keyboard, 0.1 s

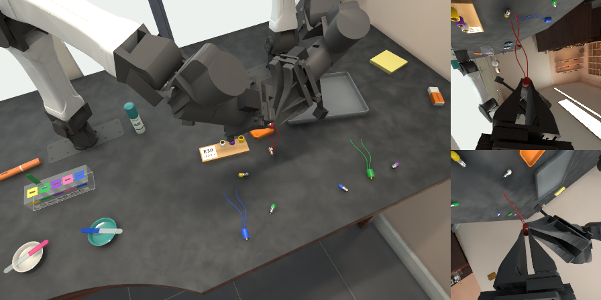R 45 413 348, 80 54 26, -3 -40 92, 9. L 73 424 360, -75 24 -61, 50 -39 -77, 13. Camera 574, -5 82 57, 100 6 0

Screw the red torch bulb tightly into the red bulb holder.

R> i10 e7 j3 x1 L> x4
